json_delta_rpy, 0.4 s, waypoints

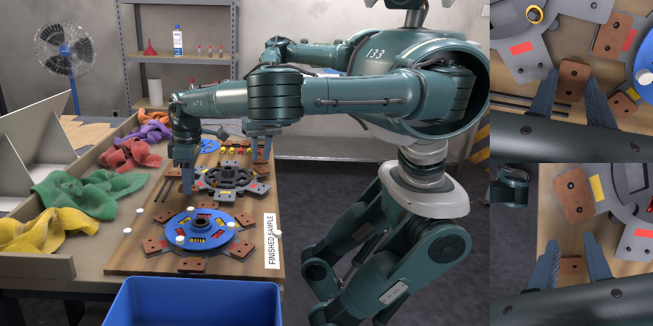R 361 -101 61, 0 0 -100, 92 38 0, 28. L 538 106 59, 2 1 -100, -2 100 0, 31. Base. Camera 366 847 455, 4 -91 -40, -100 -5 2

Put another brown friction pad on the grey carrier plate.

{"right": {"position": {"x": 6.5, "y": -94.0, "z": 0.1}, "rotation": {"roll": 0.2, "pitch": 0.0, "yaw": -16.5}, "grip": 0.19}, "left": {"position": {"x": -81.6, "y": 1.4, "z": -2.1}, "rotation": {"roll": -0.1, "pitch": 0.4, "yaw": 0.0}, "grip": 0.18}, "base": {"forward": 0.0, "left": -0.2, "turn_left": 0.0}}
